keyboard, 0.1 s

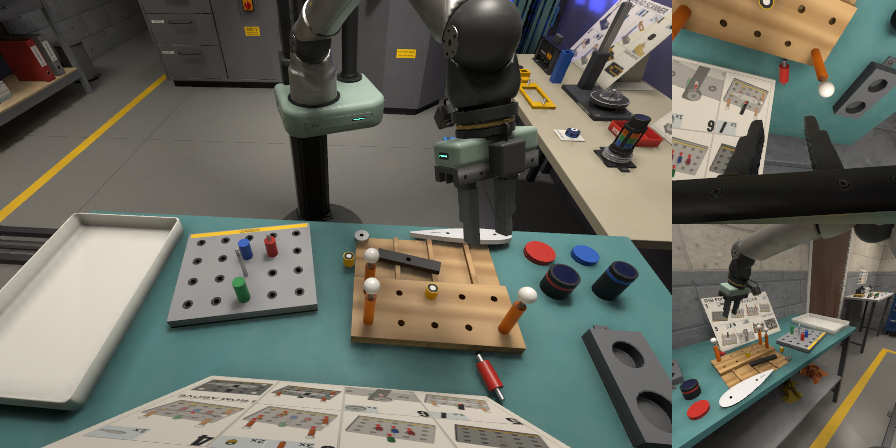R 191 307 298, 16 89 -44, 94 -1 33, 38. Base. Camera 538, -1 70 71, 100 1 0

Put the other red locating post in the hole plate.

> d20 f15 s7 q2
